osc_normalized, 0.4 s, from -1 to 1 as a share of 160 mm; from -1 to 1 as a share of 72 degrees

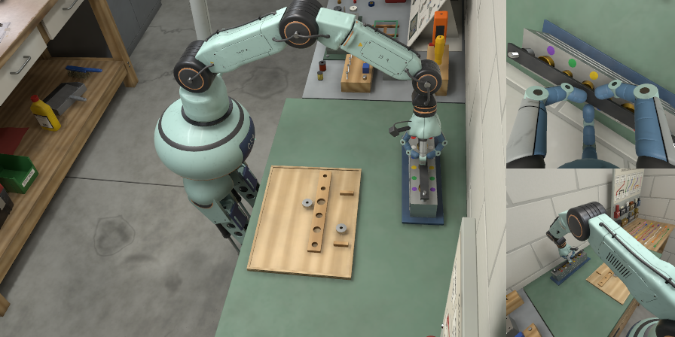R 649 -120 92, 3 -25 -97, 1 97 -25, 19, tips 0 -15 129, 17 6 131, -18 7 131. Base. Camera 614 -1221 1270, -27 63 -72, 96 23 -16

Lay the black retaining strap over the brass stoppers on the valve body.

[0.002, 0.008, -0.017, 0.000, 0.000, 0.000, 0.95, 0.000, 0.000, 0.000, 0.000, 0.000, 0.000, 0.000, 0.000, 0.000, 0.000, 0.000, 0.000]
